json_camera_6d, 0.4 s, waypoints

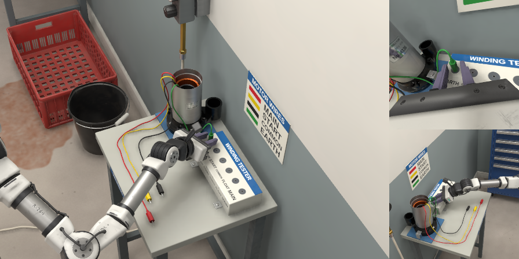R 45 29 1964, 58 -19 79, 75 50 -43, 28. Camera 1547, 2 -67 -74
{"arm": {"position": [0.045, 0.029, 1.964], "rotation": [0.316, -0.845, -0.432, 0.749, 0.502, -0.433], "gripper": 0.028}}

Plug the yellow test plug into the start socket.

{"arm": {"position": [0.030, 0.029, 1.942], "rotation": [0.323, -0.847, -0.422, 0.745, 0.502, -0.439], "gripper": 0.028}}
